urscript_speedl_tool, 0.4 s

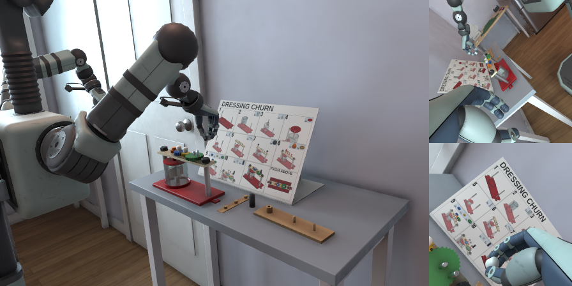R -39 267 1021, 4 100 4, 72 -6 70, 8, tips 12 28 104, 20 49 106, 5 48 104, -9 36 47. L -460 240 1334, 1 100 0, -81 0 59, 25, tips 13 -20 104, 20 -58 105, 5 -58 105, -8 -34 55. Base. Camera 469, -2 27 96, 100 7 0

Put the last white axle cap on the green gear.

speedl(in_tool([0.096, -0.056, 0.054, 0.00, 0.00, 0.00]), a=5) # right
rq_move(255) # right
set_thumb([0.000, -0.003, 0.001]) # right
set_index([0.000, 0.000, 0.000]) # right
set_middle([0.000, 0.000, 0.000]) # right
set_ring([0.000, 0.000, 0.000]) # right
speedl(in_tool([0.000, 0.002, 0.001, 0.00, 0.00, 0.00]), a=5) # left
rq_move(177) # left
set_thumb([0.000, 0.000, 0.000]) # left
set_index([0.000, 0.000, 0.000]) # left
set_middle([0.000, 0.000, 0.000]) # left
set_ring([0.000, 0.000, 0.000]) # left
set_base([0.000, 0.000, 0.000])
